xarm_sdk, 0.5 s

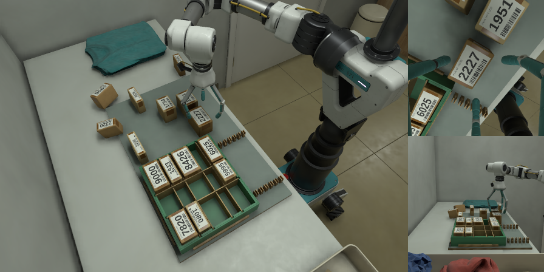R 434 -276 104, 0 0 -100, -100 -2 0, 101, tips 0 -57 200, 49 29 200, -49 28 200. Base. Camera 752 301 875, -28 -50 -82, -87 50 -1
arm.set_servo_cartesian([433.9, -276.3, 104.0, -180.0, 0.2, -88.9])
arm.set_gripper_position(489)
arm.move_thumb(0.0, -56.5, 199.5)
arm.move_index(49.0, 28.6, 199.5)
arm.move_middle(-49.1, 28.3, 199.6)
base.move(0.0, 0.0, 0.0)

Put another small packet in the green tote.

arm.set_servo_cartesian([433.6, -276.2, 86.7, -180.2, 0.1, -89.0])
arm.set_gripper_position(491)
arm.move_thumb(0.0, -57.1, 199.9)
arm.move_index(49.3, 28.9, 199.9)
arm.move_middle(-49.2, 29.0, 199.8)
base.move(0.0, 0.1, 0.0)
